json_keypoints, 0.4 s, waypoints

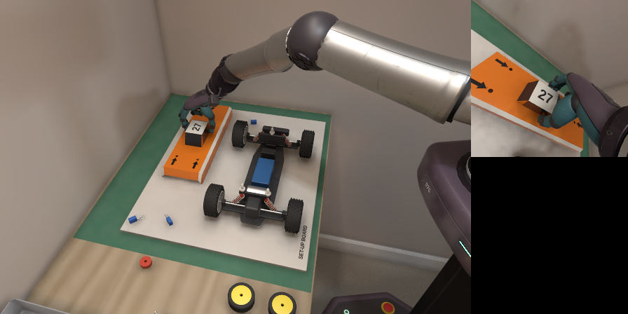R 554 -529 70, 0 0 -100, 94 -34 0, 61, tips 15 9 124, 24 84 125, 6 84 125, -10 40 66, -21 39 59. Base. Camera 497 334 759, -4 -72 -69, -100 8 -2
{"arm": {"points": [554.4, -529.1, 190.4, 516.0, -515.4, 70.6, 591.9, -542.5, 70.2], "thumb": [15.2, 8.7, 124.4], "index": [23.9, 84.1, 125.4], "middle": [6.0, 84.5, 125.4], "ring": [-9.7, 39.8, 66.3], "little": [-21.3, 39.4, 59.3]}, "base": [0.0, 0.0, 0.000]}

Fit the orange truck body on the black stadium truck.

{"arm": {"points": [554.3, -529.1, 190.4, 527.2, -519.5, 70.5, 580.6, -538.5, 70.3], "thumb": [15.2, 14.0, 124.4], "index": [23.9, 77.7, 125.5], "middle": [6.0, 75.6, 125.5], "ring": [-9.7, 40.2, 65.6], "little": [-20.9, 39.4, 60.0]}}
